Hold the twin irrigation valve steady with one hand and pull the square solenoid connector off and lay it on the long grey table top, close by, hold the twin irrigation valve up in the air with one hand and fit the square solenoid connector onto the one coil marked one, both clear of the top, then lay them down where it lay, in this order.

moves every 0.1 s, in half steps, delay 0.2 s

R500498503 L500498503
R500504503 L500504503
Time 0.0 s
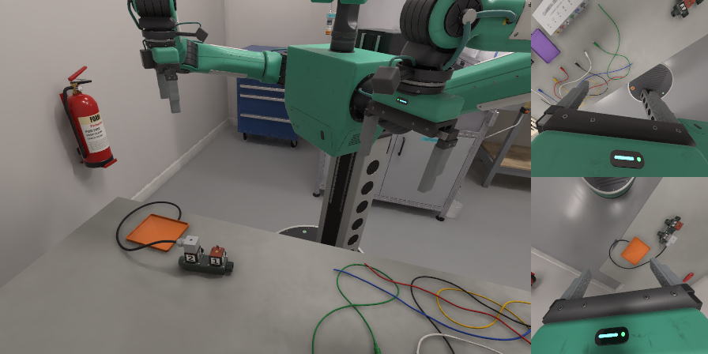C532 R444553418500600501548501412110e432537501 L554554347501600499452501588110e646502361

R502518504e501520498 L502516504e497518498
R502536504e501538498 L502534504e497536498
R500546503e501548498 L500546503e497546498
R500548503e501548498 L502548501e498546496
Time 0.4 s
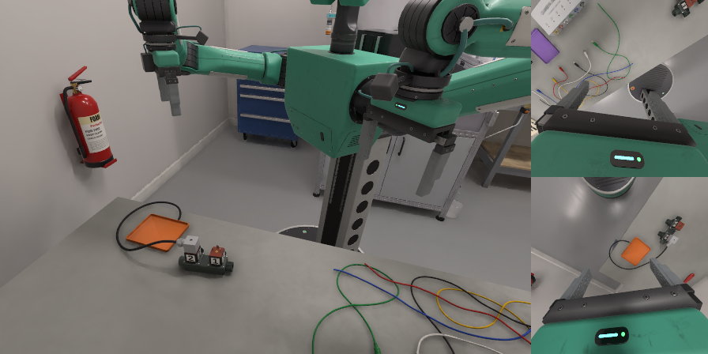C532 R444559418500600501548501412110e432541501 L554559348501600500452501588110e646506361

R500546503e500546500 L502546501e498544496
R502536504e501540498 L502534504e497540498
R502518504e502526497 L502518504e496530499
L500504503
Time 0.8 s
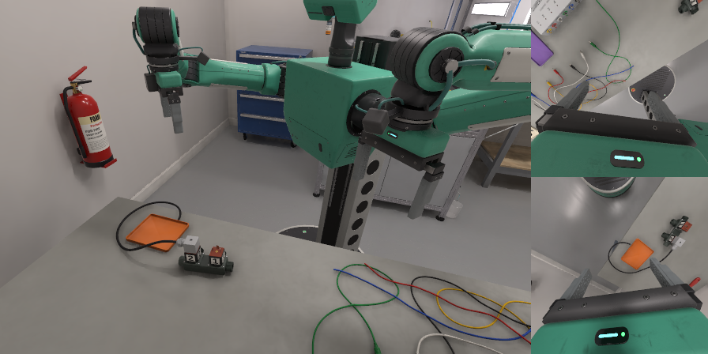C532 R444567418500600501548501412110e432550501 L554568347501600500452501588110e646516361

hold
hold
hold
R502500501500498500500 L502500504500500500460
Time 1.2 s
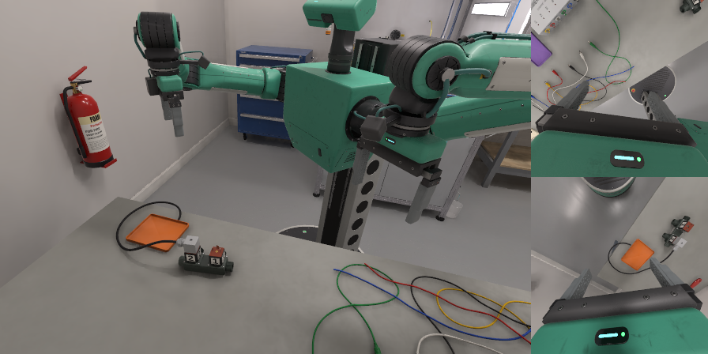C532 R444568418500600501548501412110e432551501 L554568347501600500452501588110e646517361

R503504500505488507500e505484494 L502508504500502500460
R506508499509476515500e509460495 L500520503500504500460
R509510495514460524500e517434491 L502534501500504500466
R512512492519446531500e527414488 L503546502500506500500
R513514490524438534500e538400484 L502558504499508502500
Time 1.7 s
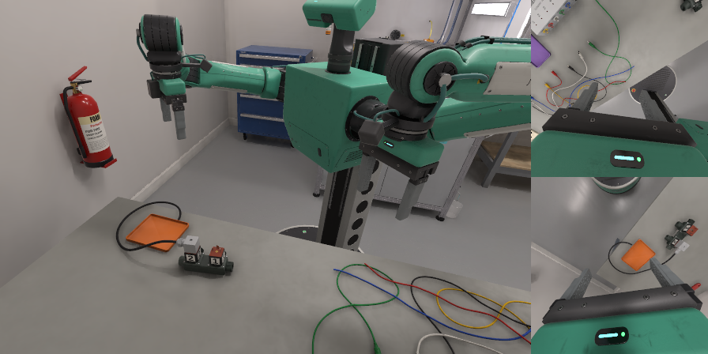C532 R444569417492600505558509419110e434543500 L554572347501600500454501589060e646519359

R512516489524436537500e537422479 L498568503499510502500
R510516487524436537500e530456472 L489574504500512500500
R510516485524434537500e524476470 L478574508500514500500
R511514483524434537500e521478476 L460564512500514500500
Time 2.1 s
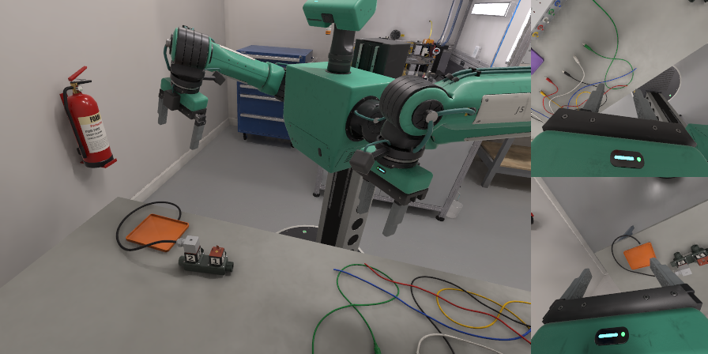C532 R447573414463592512581539456110e441527496 L554585348500600500460500592055e645524355

R514514483524436537500 L448552514500516500500
R512512484521444532500 L443532514500514500500e439574429
R511510486517452527500 L446514513499510502500
R511508486517456524500 L449506513499508502500e440496470
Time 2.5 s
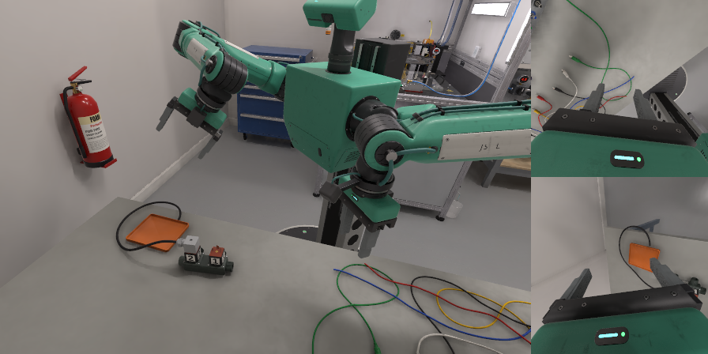C532 R449577410434575501575566510110e445523492 L543599350501600500471500596055e635535342

R515508484520448529500 L439500515499510502500e425428491
R518510481521440535500 L425494517499512502500
R520514478524436537500 L418492519499512502500
R520514475525434536500e514478501 L417492518502512501500
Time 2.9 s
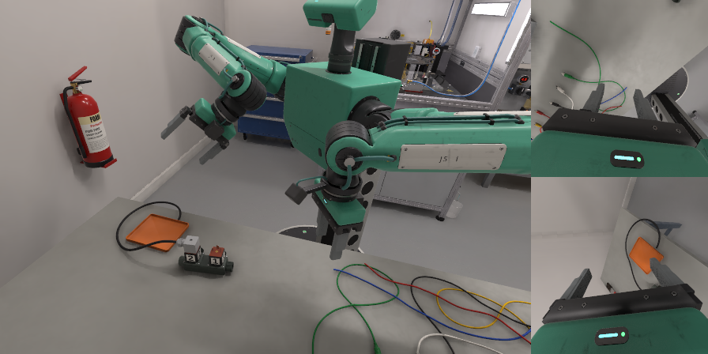C532 R452579405422560483548575545110e448520491 L530600352501600499478501598055e619526339

R523514475525434536500e513476506 L417492518502512501500
R524514476524434537500 L418492519500512503500
R527514476524434537500 L418492519500512503500
R529516477523436536500 L419492518499512502500
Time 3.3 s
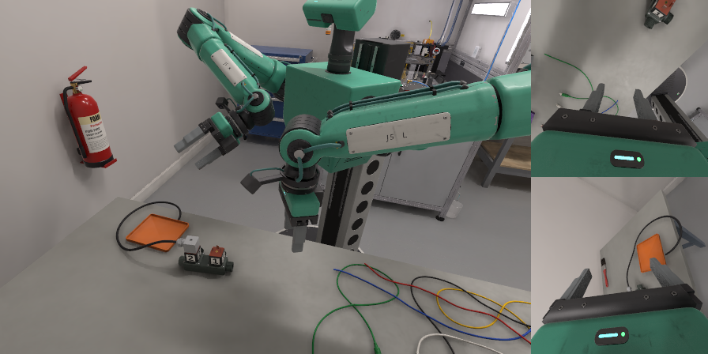C532 R457583400423545454498570571110e450515491 L512599356501600500487500599055e598514339

R529518477524436534500e503482515 L419492518499512502500
R529518477525434536500 L418492519500512503500
R530516478524434537500 L418492519500512503500e420508501
R533520481524434537500 L419492518499512502500e424526493
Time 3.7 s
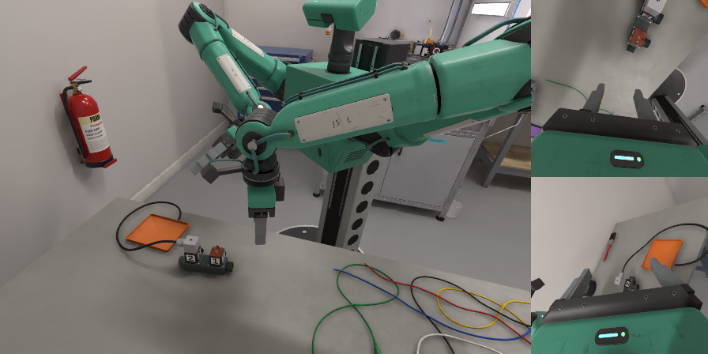C532 R462586395438537431453553571110e451511494 L497598359501600500495500600055e579509342

R532524479525436536500 L421492516500512500500e424524499
R530530478524438534500 L422494517500512500500e423524503
R528544474522442530500 L424496519500512503500e428528501
R524562470520448529500 L429502518500510503500e433522508
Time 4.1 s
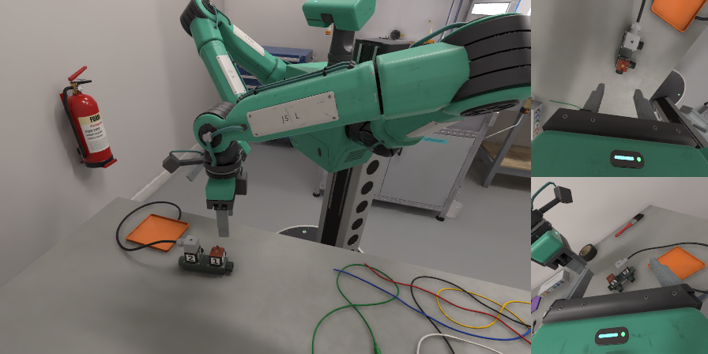C532 R469592389470540413410519540110e452509497 L478596362501600500505500600055e563513342

R515576466514462521500 L444512512499508502500e442516512
R508580468508478512500 L461520510499506502500
R503566474505490504500 L479522507
R502546481502496501500 L493518505
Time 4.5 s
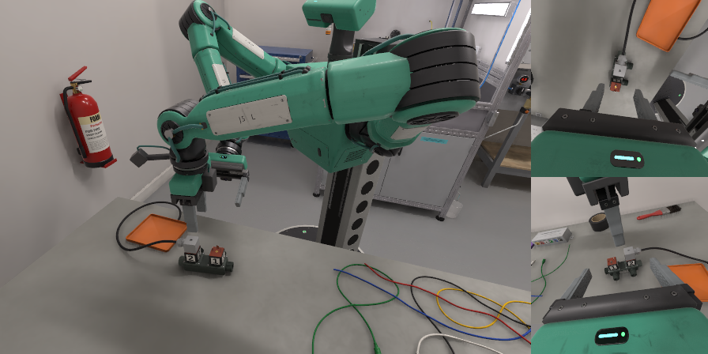C532 R473606383487546412401501515110e450517490 L466599365501600500511500599055e552517343

R501522493 L500508503
hold
hold
hold
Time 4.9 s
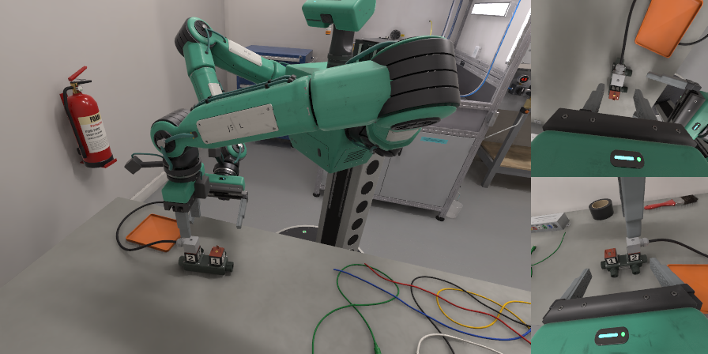C532 R473615379490547412401500511110e449523486 L464602365500600500512500599055e550518343

hold
hold
L502498504
R502496504 L502496504
L502496504
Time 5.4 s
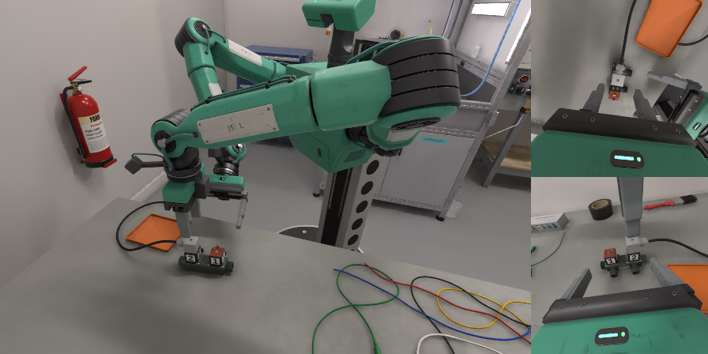C532 R473615379490547412401500512110e449523486 L464602365500600500512500599055e550518343

hold
hold
hold
R498512496 L499508502
R494526488 L497516500
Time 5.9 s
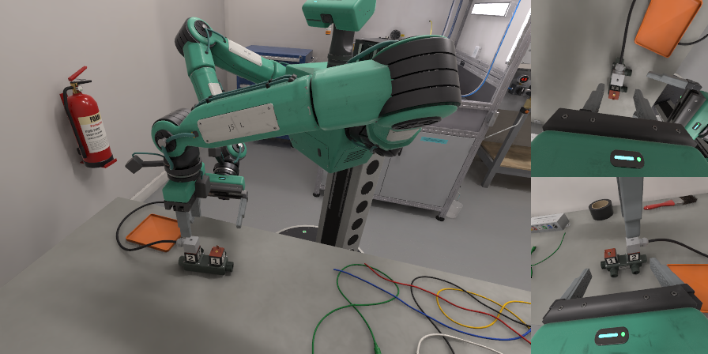C532 R473614379490547412401500512110e449523486 L464602365500600500512500599055e550518343

R492540481 L497524498500502500500
R491544480 L495526496
R493542479 L497526498
R496534479 L497522500
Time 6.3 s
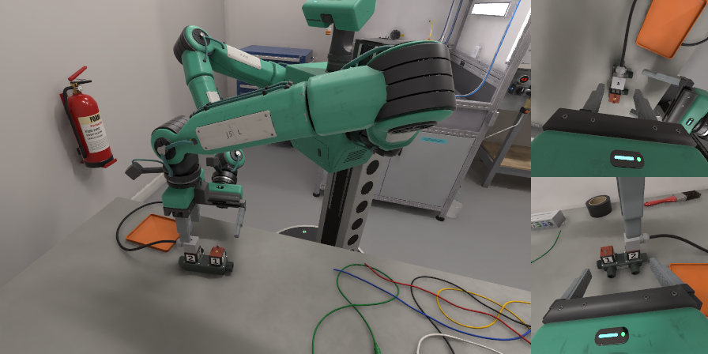C532 R471622375490547412401500512110e447531482 L463607364500600500512500599055e548520343

R496526479 L499522502
R497518482 L499522502
R498512483 L500522503
R500508484 L503520502
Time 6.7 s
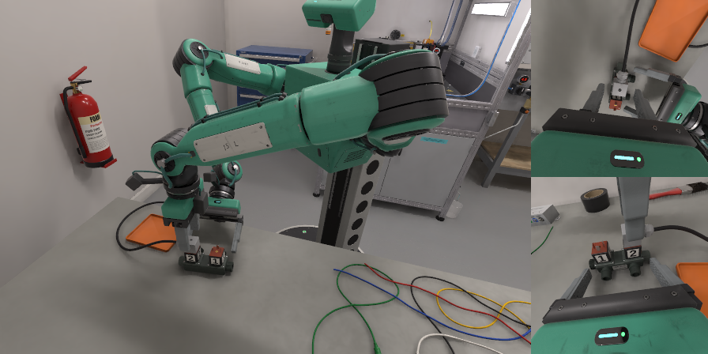C532 R470629370490547412401500512110e447537478 L462612364500600500512500599055e547522343

R500506487 L503518502
R499504489 L500516503
R499502494 L500510503
hold
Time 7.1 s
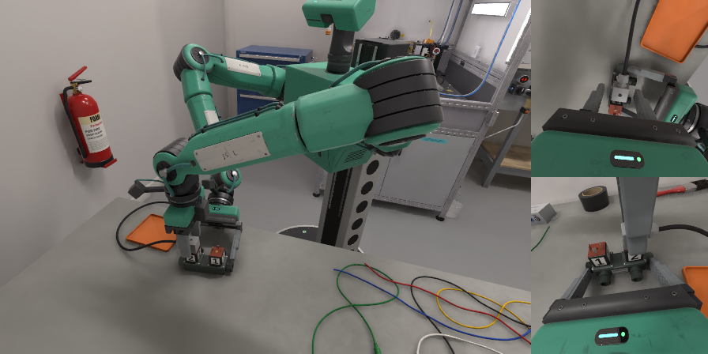C532 R470631367490547412401500512110e448540476 L463617364500600500512500599055e545524342

hold
R502498501500500500460
R502498501500500500460
R502498501500500500460
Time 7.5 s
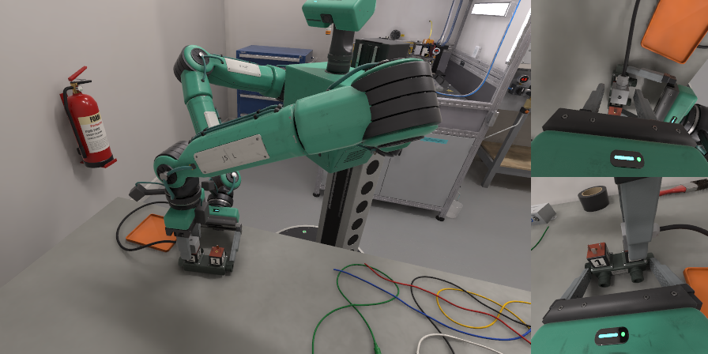C532 R470631367490547412401500512100e448540476 L463617364500600500512500599055e545524342

R500498503500500500490
R500498503500500500490
R500498503500500500490
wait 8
L500498503500500500460
L500498503500500500460
L500498503500500500460
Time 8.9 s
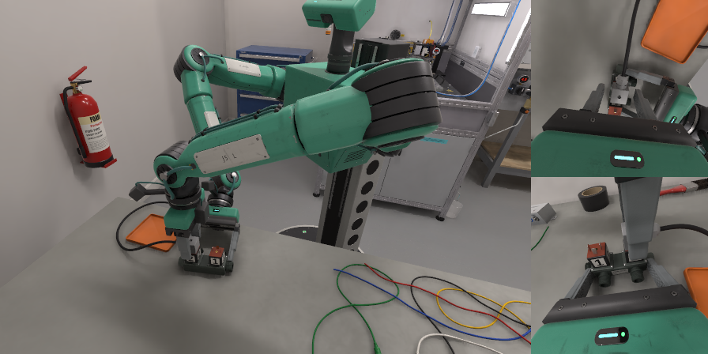C532 R470631367490547412401500511099e448540476 L463617364500600500512500599055e545524342

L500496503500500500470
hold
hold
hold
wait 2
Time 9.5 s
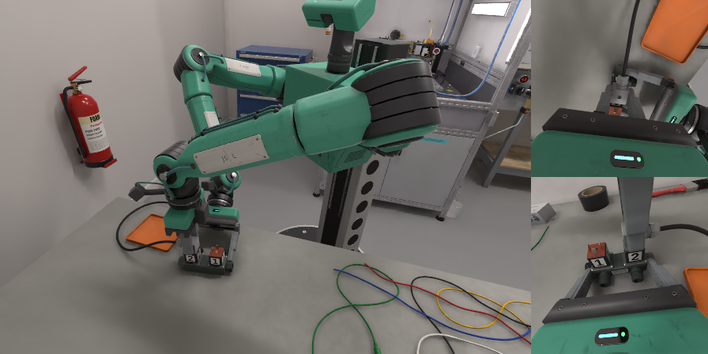C532 R470631367490547412401500511099e448540476 L463617364500600500512500599027e545524342

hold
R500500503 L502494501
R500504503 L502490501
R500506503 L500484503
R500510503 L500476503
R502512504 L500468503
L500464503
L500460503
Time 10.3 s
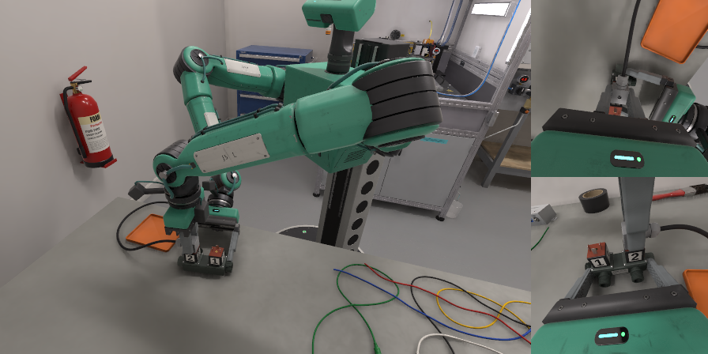C532 R469631366489545411401498511099e447541476 L463615364500600500512500599027e546524342

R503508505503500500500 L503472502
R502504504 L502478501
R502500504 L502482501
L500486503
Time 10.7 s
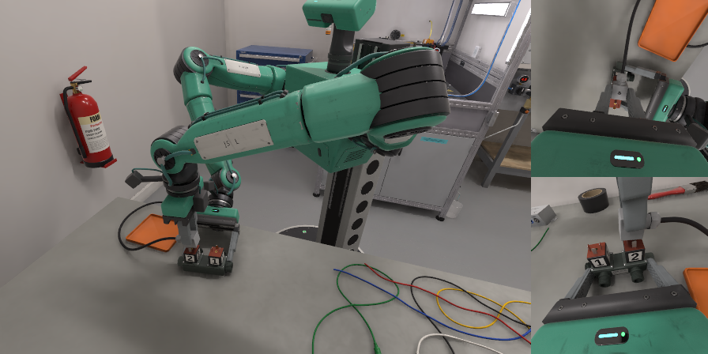C532 R469631366489546412401500512099e447541476 L463608364500600500512500599012e548521343

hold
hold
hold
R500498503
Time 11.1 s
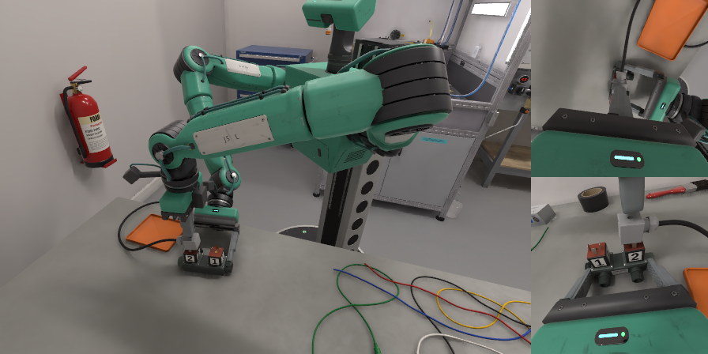C532 R469631366489546412401500512099e448541476 L462607364500600500512500599000e548520343

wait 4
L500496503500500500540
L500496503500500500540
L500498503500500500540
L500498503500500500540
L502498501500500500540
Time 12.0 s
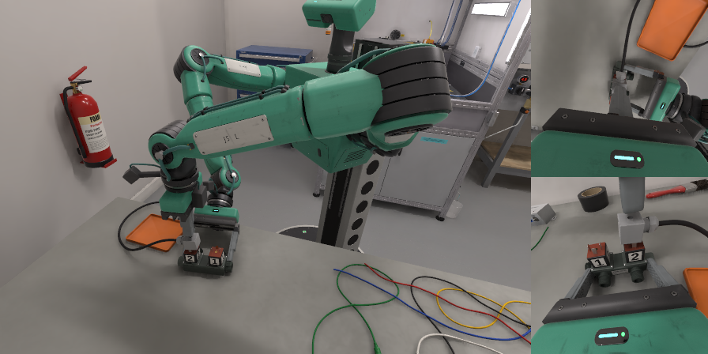C532 R469631366489547412401500512099e448540476 L462607364500600500512500599000e548520343

L502498501500500500534
hold
hold
L502500504
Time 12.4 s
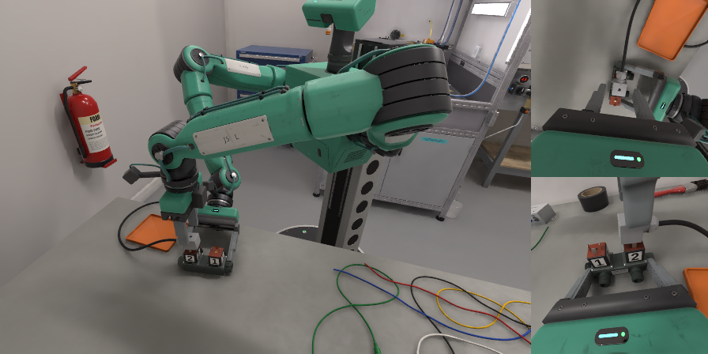C532 R469631366489547412401500512099e448540476 L462607364500600501512499599055e548520343

L502514504499498502500
L502526501498494499500
L503532500498494499500
L502530501500494500500
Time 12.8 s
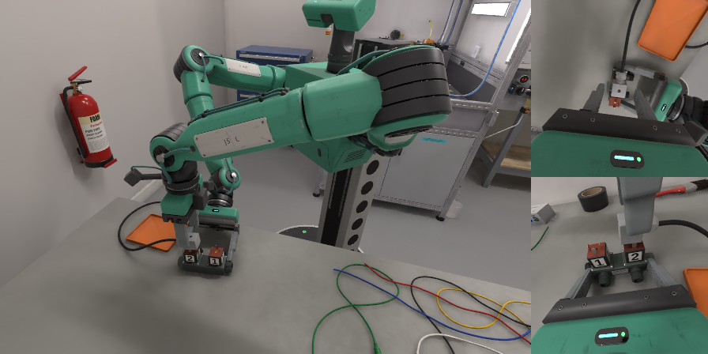C532 R469631366489547412401500512099e448540476 L463610364500600500510500599055e547521343

L503516502
hold
hold
L500498503500500500460
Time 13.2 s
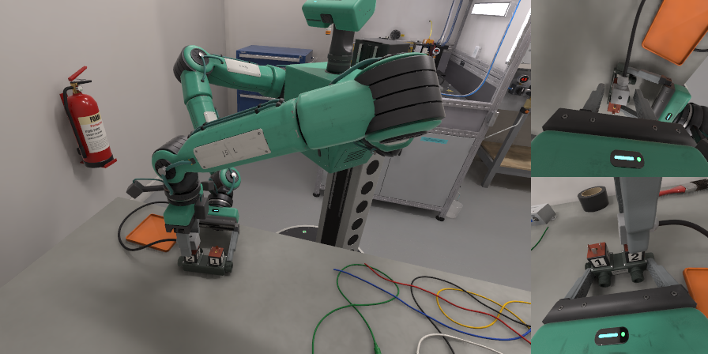C532 R469631366489547412401500512099e448540476 L463614364500600500508500600055e546523343

L500498503500500500460
L500498503500500500460
L500498503500500500472
hold
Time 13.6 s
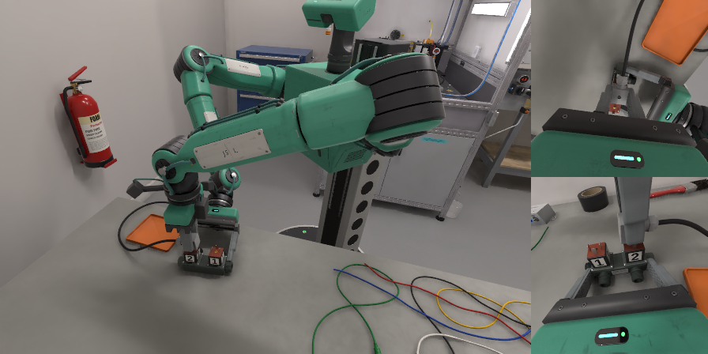C532 R469631366489547412401500512099e448540476 L463614364500600500508500600027e546523343

hold
L502494504
L502480504
L502468501
L502462501
L500466503
